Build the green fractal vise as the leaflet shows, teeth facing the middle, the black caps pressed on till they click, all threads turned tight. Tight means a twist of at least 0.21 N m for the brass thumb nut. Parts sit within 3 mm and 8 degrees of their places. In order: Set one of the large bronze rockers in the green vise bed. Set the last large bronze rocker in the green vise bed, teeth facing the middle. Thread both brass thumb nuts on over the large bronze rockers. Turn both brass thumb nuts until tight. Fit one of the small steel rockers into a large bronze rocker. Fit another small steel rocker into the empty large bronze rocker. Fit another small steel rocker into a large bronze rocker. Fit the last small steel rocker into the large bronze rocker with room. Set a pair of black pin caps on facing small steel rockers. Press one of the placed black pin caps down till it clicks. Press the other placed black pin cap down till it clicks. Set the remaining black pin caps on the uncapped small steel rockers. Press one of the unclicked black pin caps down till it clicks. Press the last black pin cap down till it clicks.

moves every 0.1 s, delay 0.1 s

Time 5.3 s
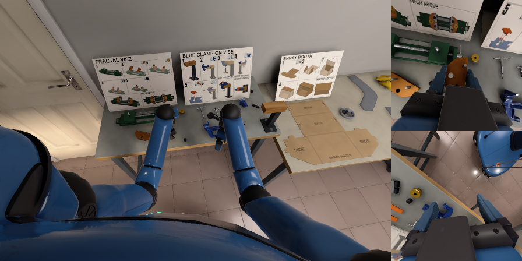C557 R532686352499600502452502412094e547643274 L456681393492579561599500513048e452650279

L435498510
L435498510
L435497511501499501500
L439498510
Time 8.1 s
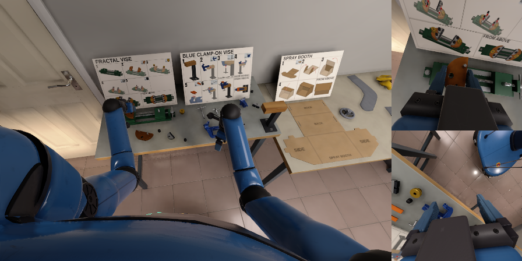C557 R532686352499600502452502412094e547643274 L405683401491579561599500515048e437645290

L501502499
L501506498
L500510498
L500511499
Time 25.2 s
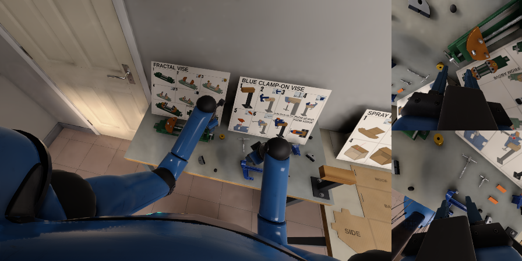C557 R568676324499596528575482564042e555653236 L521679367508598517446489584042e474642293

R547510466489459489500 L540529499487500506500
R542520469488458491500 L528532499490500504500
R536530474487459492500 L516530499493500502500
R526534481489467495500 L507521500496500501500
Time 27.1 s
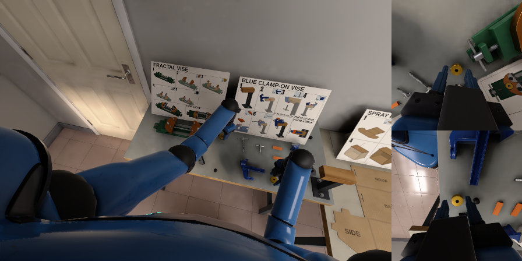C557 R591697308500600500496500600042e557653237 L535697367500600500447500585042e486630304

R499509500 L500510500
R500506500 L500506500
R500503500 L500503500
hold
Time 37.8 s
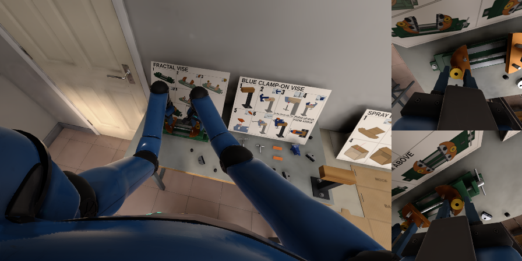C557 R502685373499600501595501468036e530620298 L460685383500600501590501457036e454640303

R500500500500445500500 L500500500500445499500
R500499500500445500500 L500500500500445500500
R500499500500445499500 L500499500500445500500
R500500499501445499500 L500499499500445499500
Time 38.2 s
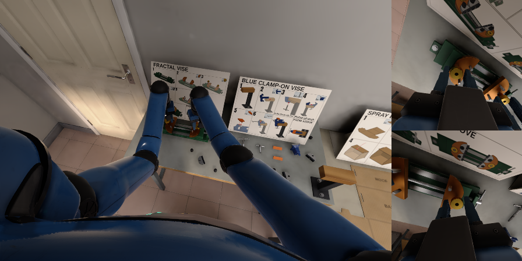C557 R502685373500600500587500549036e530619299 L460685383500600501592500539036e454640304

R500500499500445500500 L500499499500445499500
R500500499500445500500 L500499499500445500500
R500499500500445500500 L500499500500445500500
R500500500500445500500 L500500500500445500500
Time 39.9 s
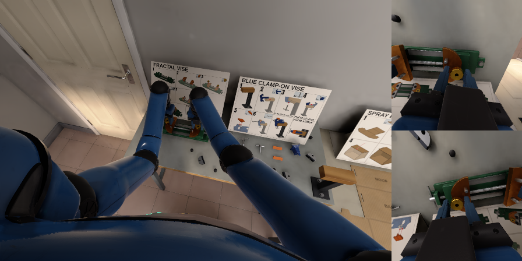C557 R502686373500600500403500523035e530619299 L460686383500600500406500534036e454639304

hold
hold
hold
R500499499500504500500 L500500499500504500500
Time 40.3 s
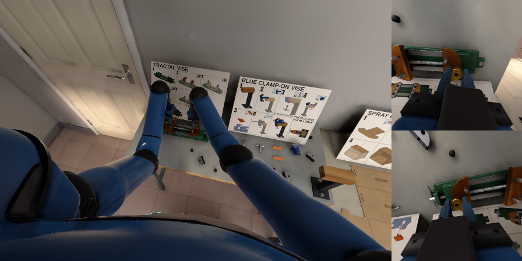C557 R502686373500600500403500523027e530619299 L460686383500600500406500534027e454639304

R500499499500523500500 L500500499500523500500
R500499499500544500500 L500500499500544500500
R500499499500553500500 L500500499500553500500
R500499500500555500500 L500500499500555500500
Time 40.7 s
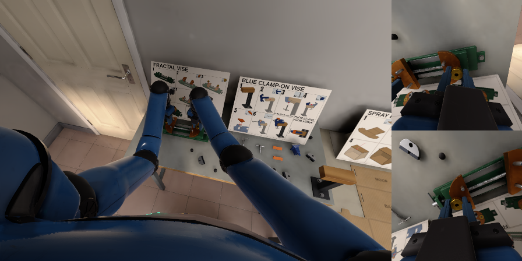C557 R502686373500600500423500564027e530619298 L460686383500600500431500572027e454640304

R500499500500555500500 L500500499500555500500
R500499500500555500500 L501500499500555500500
R500499500500555500500 L501500499500555500500
R500499500500555500500 L501500499500555500500
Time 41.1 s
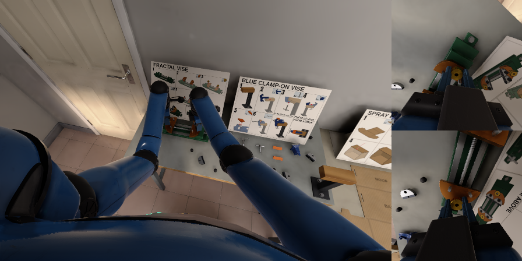C557 R502686373500600500496500600027e530619299 L460686383500600500508500600027e454640304

R500499500500555500500 L500500499500555500500
R500499500500555500500 L500500499500555500500
R500499500500555500500 L500500499500555501500
R500499500500555500500 L500500499500555501500
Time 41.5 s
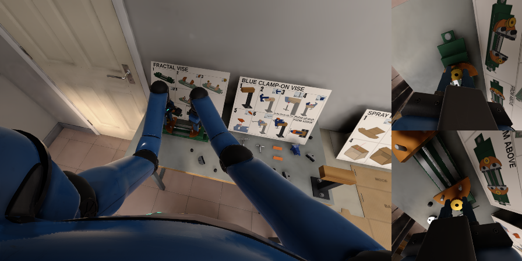C557 R502686373500600500572500569027e530619299 L460686383500600500580500561027e454639304

R500499500500555500500 L500500499500555500500
R500499500500555500500 L500500499500555500500
R500499500500555500500 L500500499500555500500
R500499500500555500500 L500500499500556500500
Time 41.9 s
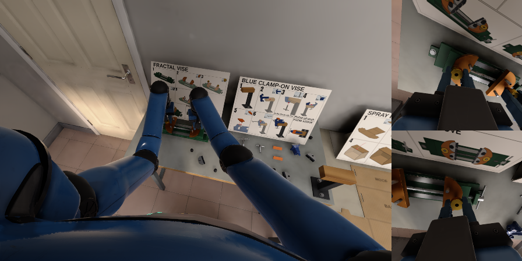C557 R502686373500600500600500492027e530619299 L460686383500600500598500481027e453640304

R500500500500555500500 L500500499500555501500
R500500500500555500500 L500500499500555501500
R501500500500555500500 L500500499500555500500
R501500500500556500500 L500500499500555500500
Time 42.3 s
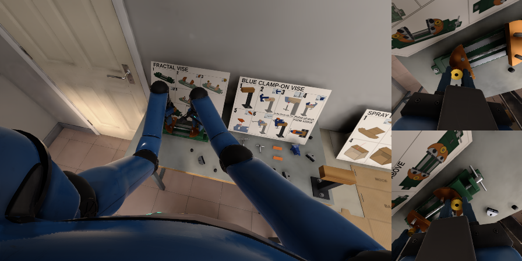C557 R502686373500600500560500420027e530619299 L460686383500600500550500414027e454639304

R501500500500556500500 L500500499500555501500
R501500500500555500500 L500500499500555501500
R501500500500555500500 L500500499500555500500
R501500500500555500500 L500500499500555500500
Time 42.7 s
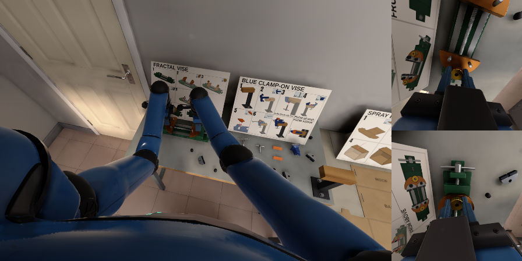C557 R502686373500600500480500402027e530619299 L460686383500600500469500405027e454639304

R500500500500555500500 L500500499500555500500
R500500500500551500500 L500500499500552500500
R500500500500531500500 L500500499500532500500
R500499499500511500500
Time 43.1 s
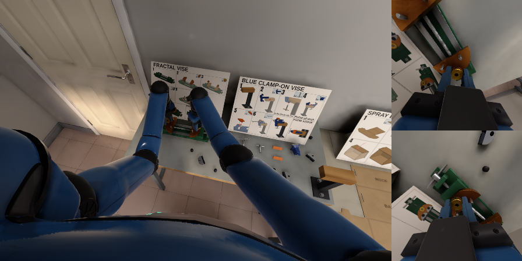C557 R502686373500600500417500444027e530619299 L460686383500600500411500454027e454639304

hold
L500500499501500500500
hold
L500500499500500500500
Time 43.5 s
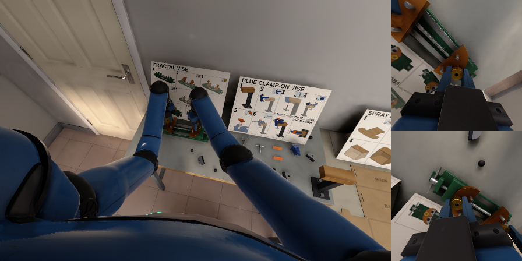C557 R502686373500600500415500447027e530619299 L460686383500600500410500457027e454640303

hold
R500499500500500500510 L500500499500500500510
R500499499500500500509 L500500499500500500509
hold
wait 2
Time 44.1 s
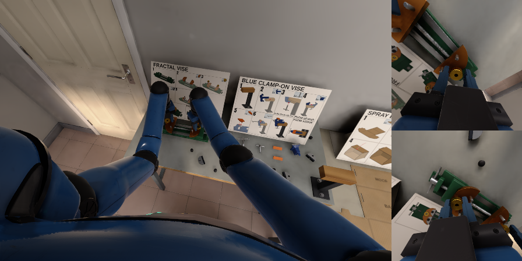C557 R502686373500600500415500447036e530619299 L460686382500600500410500457037e454640303

R501500500
R501500500500496500500 L500499500500496500500
R500499500500476500500 L500498501500477500500
R500497500500456500500 L500497500500456500500
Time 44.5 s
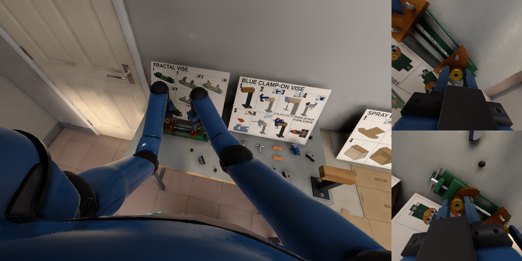C557 R502686373500600500419500441036e530619299 L460686383500600500413500451036e454640304

R500497500500447500500 L500497500500447500500
R500498499500445500500 L500497500500445500500
R500498499500445500500 L500498500500445500500
R500499500500445500500 L500499499500445500500
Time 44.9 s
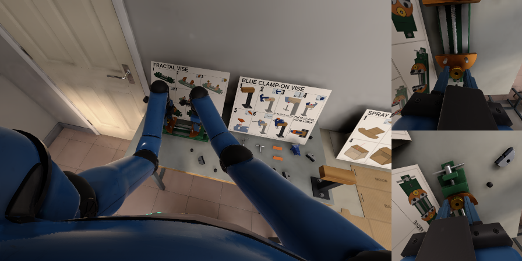C557 R502685373500600500487500401036e530619299 L460685383500600500475500403036e454639304

R500500500500445500500 L500500499500445500500
R500500500500445500500 L500500500500445500500
R500500499500445500500 L500500500500445500500
R500500499500445500500 L500500500500445500500
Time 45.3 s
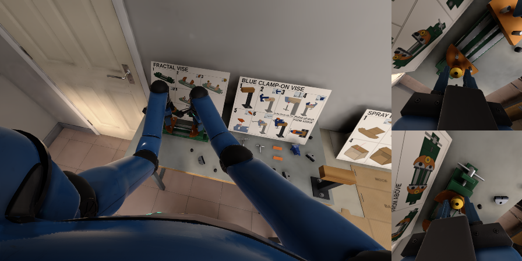C557 R502685373500600500565500424036e530619299 L460685383500600500556500417036e454639304

R500500500500445500500 L500500500500445500500
R500499500500445500500 L501499500501445500500
R500499500500445500500 L500499500501445500500
R500500499500445500500 L500500499500445499500
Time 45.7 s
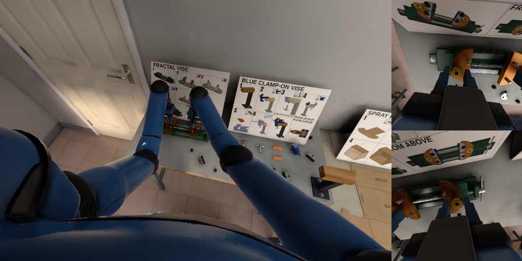C557 R502685373500600500600500499036e530619299 L460685383500600501599501487036e454640304

R500500500500445500500 L500500499500445499500
R500500500500445500500 L500500500500445500500
R500499500500445500500 L500499500500445500500
R500499500500445500500 L500499500500445500500
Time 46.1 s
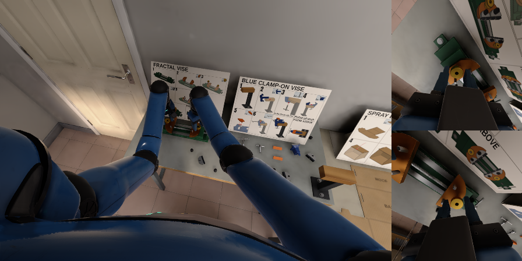C557 R502685373500600500567500574036e530619299 L460685383500600500575500566036e454640304

R500499500500445500500 L500500500500445500500
R500500499500445500500 L500500500500445499500
R500500499500445500500 L500499500501445499500
R500500500501445500500 L500499499501445500500
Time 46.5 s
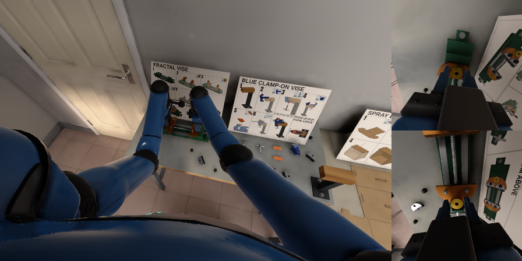C557 R502685373500600500489500599036e530619299 L460685383500600500501500600036e453640304

R500500500501445500500 L500501499500445500500
R500501499500445500500 L500502499500445500500
R500502500500445500500 L500502500500445500500
R500503500500449500500 L500502500500449500500
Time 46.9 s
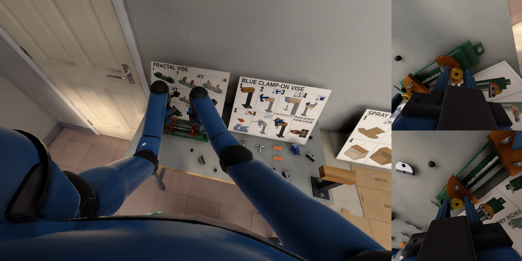C557 R502686373500600500418500558036e530619299 L460686383500600501426499567036e454640304

R500502500500469500500 L500501500500469500500
R500500500500490500500 L500500500500490500500
hold
R500499500500500500500 L500500499500500500500
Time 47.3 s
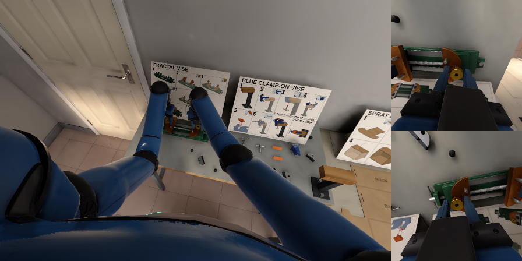C557 R502686373500600500403500523036e530619299 L460686383500600500406500534036e454640304

hold
R500500500500500500464 L500500500500500500464
hold
hold
hold
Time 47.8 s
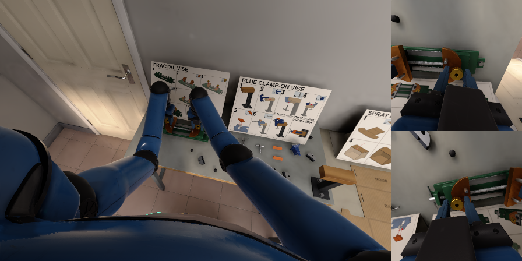C557 R502686373500600500403500523036e530619299 L460686383500600500406500534036e454640304

hold
hold
R500499499500504500500 L500499499500504500500
R500499499500524500500 L500499500500523500500
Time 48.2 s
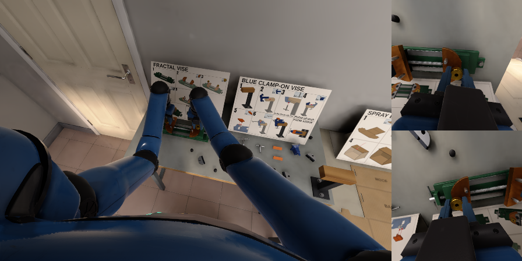C557 R502686373500600500403500523027e530619299 L460686383500600500406500535027e454640304

R500499499500544500500 L500499499500544500500
R500499499500553500500 L501499499500553500500
R500499499500555500500 L501499499500555500500
R500499499500555500500 L501499499500556500500
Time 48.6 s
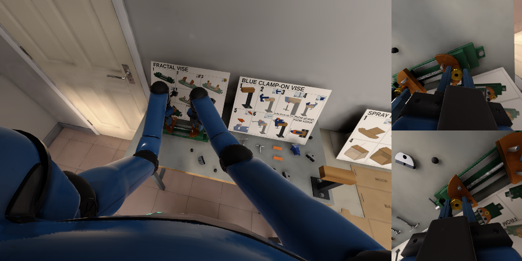C557 R502686373500600500438500578027e530619299 L460686382500600500447500585027e454640303

R500499500500555500500 L501499499500555500500
R500499500500555500500 L501499499500555500500
R500499500500555500500 L501499499500555500500
R500499500500555500500 L501499499500555500500
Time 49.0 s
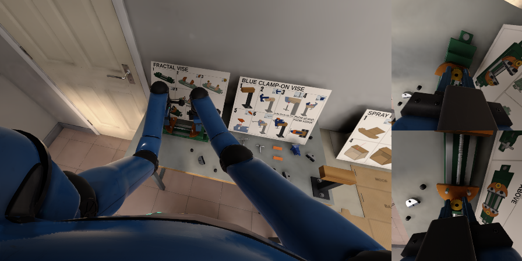C557 R502686373500600500517500599027e530619299 L460687383500600500528500596027e454640303

R500499500500555500500 L501499499500555500500
R500499500500555500500 L501499499500555501500
R500499500500555500500 L501499499500555501500
R500499500500555500500 L501499499500556500500
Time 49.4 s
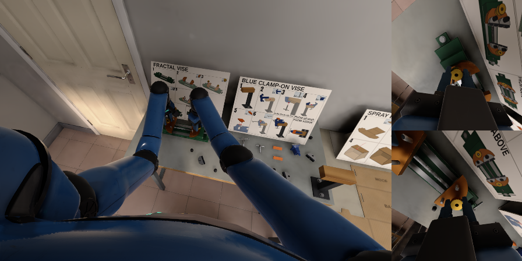C557 R502686373500600500585500553027e530619298 L460687383500600500590500543027e454640304

R500499500500555500500 L500499499500556500500
R500499500500555500500 L500499498500555501500
R500499500500555500500 L500499499500555501500
R500499500500555500500 L500499499500555501500
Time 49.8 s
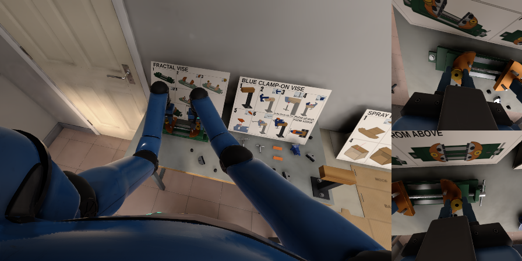C557 R502687373500600500596500471027e530619298 L460687383500600501592500460027e454640303

R501499500500555500500 L500499499500555501500
R501499500500555500500 L500499499500555501500
R501499500500556500500 L500499499500555501500
R501499500500556500500 L500499499500555501500
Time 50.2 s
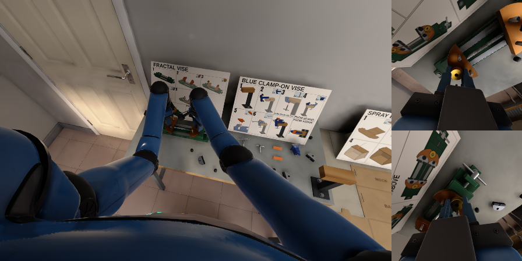C557 R502687373500600500542500409027e530619298 L461687383501600500531500405027e454640304

R501499500500555500500 L500499499500555501500
R501499500500555500500 L500499499501555501500
R501499500500555500500 L500499499501555501500
R501500500500555500500 L500499499500555501500
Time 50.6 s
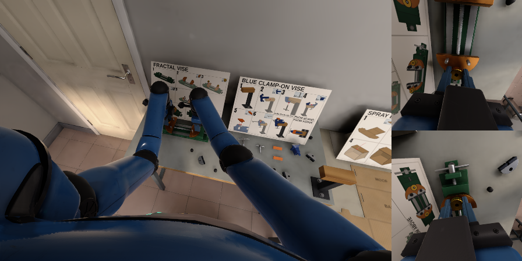C557 R502687373500600500459500409027e530619299 L461687383500600500449500414027e454640303

R501500500500551500500 L500499499500551500500
R501499499500532500500 L500499499500532500500
hold
hold
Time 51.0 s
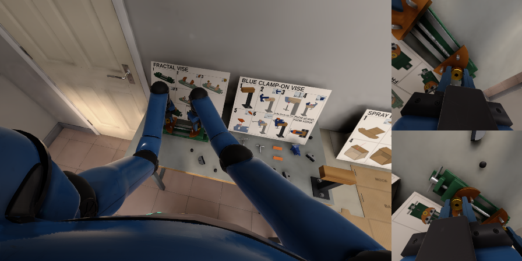C557 R502687373500600500415500447027e530619298 L460687382500600500410500457027e454640303

R500499499500500500500
hold
R500499499500500500510 L500499500500500500510
R501499499500500500509 L500499500500500500509
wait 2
